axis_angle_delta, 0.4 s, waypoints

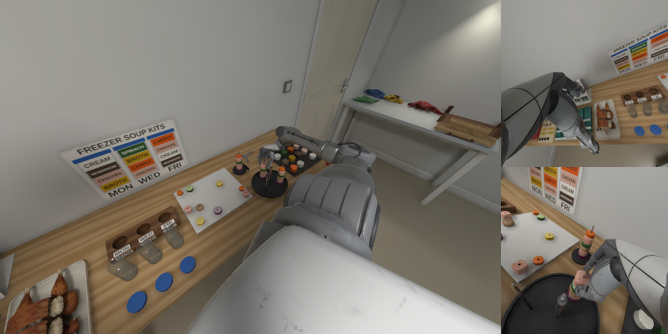R 395 -726 117, 2 29 -96, 100 -6 0, 16, tips 15 28 134, 16 73 135, 7 48 68, -12 47 60. L 473 117 636, 0 0 -100, -100 0 0, 104, tips 9 10 133, 25 -112 135, 6 -113 135, -11 -113 131. Base. Head -59 43. Camera 97 -75 764, 37 -63 -68, -86 -51 0

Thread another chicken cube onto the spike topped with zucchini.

right position: 0.0 0.0 -0.5; rotation: -0.99 0.04 -0.10 0.2; gripper: 2.0; thumb: -0.1 -0.3 0.0; index: 0.0 0.3 0.0; middle: 0.0 0.0 0.0; ring: 0.0 -0.1 0.0
left position: 0.0 0.1 0.0
base: 0.0 0.0 0.0
